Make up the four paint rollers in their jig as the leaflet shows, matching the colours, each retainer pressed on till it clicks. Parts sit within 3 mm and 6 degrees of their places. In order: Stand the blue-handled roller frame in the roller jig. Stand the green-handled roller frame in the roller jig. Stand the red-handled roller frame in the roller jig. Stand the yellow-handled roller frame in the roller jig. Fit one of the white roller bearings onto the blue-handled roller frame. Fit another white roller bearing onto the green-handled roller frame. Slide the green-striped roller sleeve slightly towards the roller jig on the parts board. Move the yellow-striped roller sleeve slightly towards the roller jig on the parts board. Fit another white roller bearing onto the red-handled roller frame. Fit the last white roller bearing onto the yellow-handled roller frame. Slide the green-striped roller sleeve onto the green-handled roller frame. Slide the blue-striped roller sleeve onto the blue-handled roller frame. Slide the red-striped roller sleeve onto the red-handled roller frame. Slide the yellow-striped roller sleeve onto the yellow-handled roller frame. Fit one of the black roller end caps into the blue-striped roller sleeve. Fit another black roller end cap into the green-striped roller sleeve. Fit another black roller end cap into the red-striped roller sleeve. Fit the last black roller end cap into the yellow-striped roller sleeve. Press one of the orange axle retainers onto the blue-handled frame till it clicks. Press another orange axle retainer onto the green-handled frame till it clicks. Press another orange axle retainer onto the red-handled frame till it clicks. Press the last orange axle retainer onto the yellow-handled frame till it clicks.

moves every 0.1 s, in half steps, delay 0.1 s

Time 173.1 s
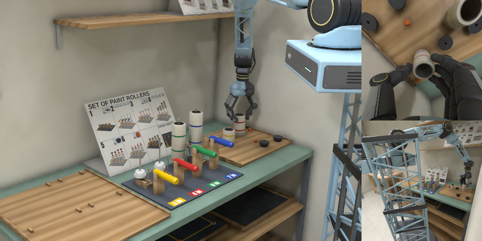C518 R574659751500600500401500485050t500467675i530529677m500540678r470529677e565501678

Rt500502500i500502501m500492499r500502501
R500490498500500502500t500501500i500503501m500493499r500503501
R500472498503500503500t500501500m500494499r500503501
R502444500505500505500t500501500i500502500r500503500e510442491
R504416499506500509500t500501500i500502500m500495499e520418487
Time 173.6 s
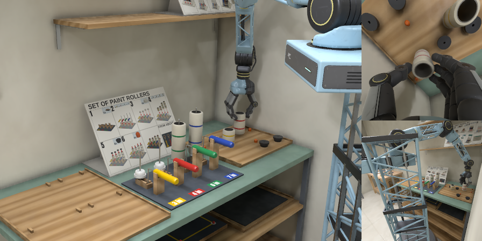C518 R573656751498600502401498485051t500465676i530532678m500539678r470532678e566498678

R501400498509500510500
R499394494509500510500m500494499
R493394489508500508500t500503499i500499500m500493499r500499500
R489394482506500507500t500504499
R481398474503500505500t500505499e504410456
